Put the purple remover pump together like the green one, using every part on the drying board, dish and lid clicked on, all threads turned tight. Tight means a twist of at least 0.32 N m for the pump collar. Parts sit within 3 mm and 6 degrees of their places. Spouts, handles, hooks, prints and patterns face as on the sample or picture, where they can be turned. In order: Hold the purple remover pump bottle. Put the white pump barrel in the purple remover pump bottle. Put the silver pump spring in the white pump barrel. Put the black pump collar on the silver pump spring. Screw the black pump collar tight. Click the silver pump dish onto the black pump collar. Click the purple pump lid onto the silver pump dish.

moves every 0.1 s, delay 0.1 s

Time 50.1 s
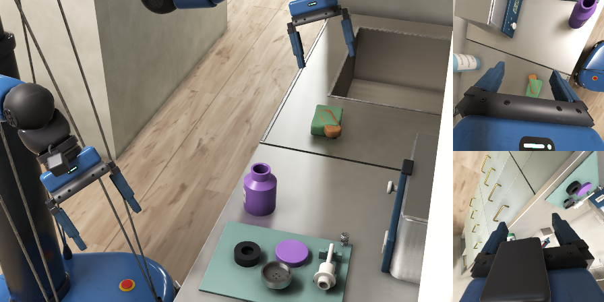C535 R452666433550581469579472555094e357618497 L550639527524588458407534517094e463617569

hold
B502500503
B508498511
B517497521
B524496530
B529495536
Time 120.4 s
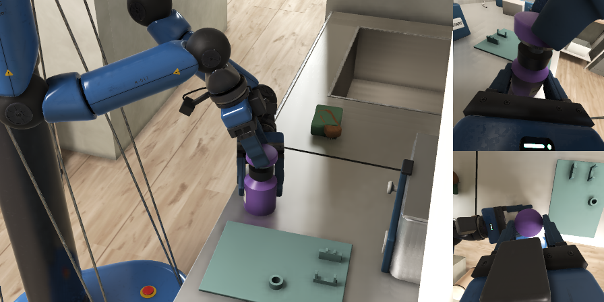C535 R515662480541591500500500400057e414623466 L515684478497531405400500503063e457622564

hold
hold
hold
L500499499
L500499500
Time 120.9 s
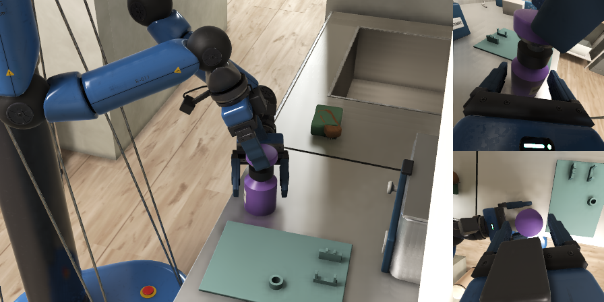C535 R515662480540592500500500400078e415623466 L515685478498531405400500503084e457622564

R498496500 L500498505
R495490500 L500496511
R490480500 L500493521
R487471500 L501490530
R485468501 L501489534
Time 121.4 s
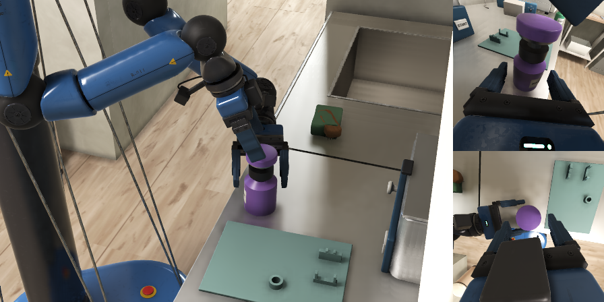C535 R512655480540592500500500400078e414623465 L515682485498531405400500503084e454623566

R486470501 L501490532
R490478500 L500493523
R495487500 L500495513
R498494500 L501498506
R499498499 L501499502
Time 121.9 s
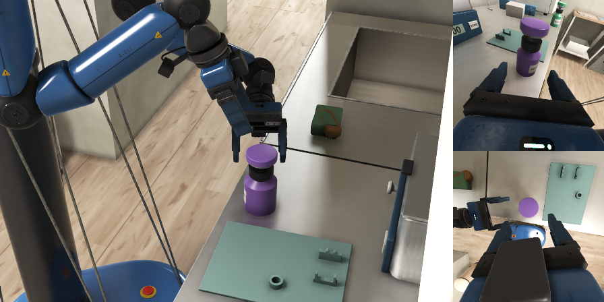C535 R507643480540592500500500400078e413623465 L515678498498531405400501503084e447623570

hold
hold
hold
L500500500
hold
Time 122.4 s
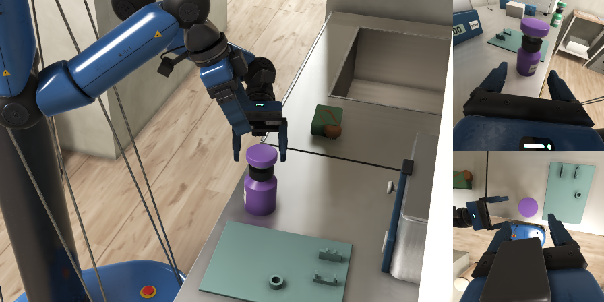C535 R507642480540592500500500400078e413623465 L515678498498531405400501503084e447623570

R500500501
hold
R499500500
hold
hold
hold
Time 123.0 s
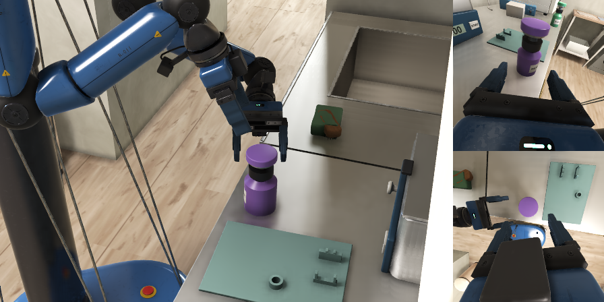C535 R507643480540592500500500400078e413623465 L515678498498531405400500503084e447623570

hold
hold
hold
hold
hold
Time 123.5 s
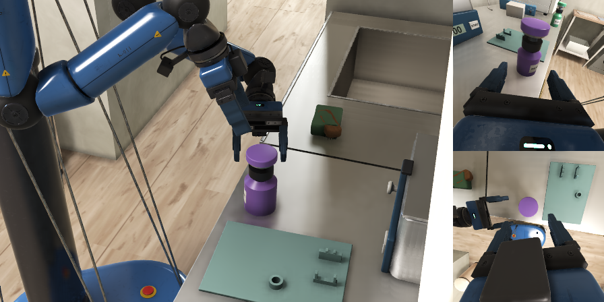C535 R507643480540592500500500400078e413623465 L516678498498531405400501503084e447623570

hold
hold
hold
hold
hold
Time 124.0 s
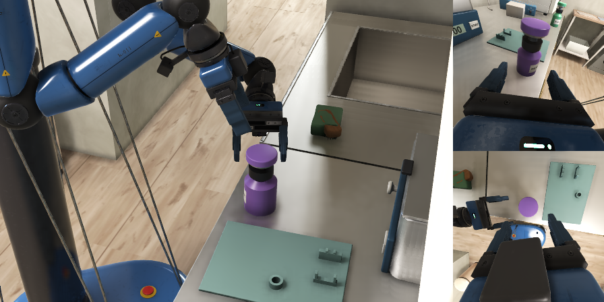C535 R507643480540592500500500400078e413623465 L515678498498531405400501503084e447623570

done
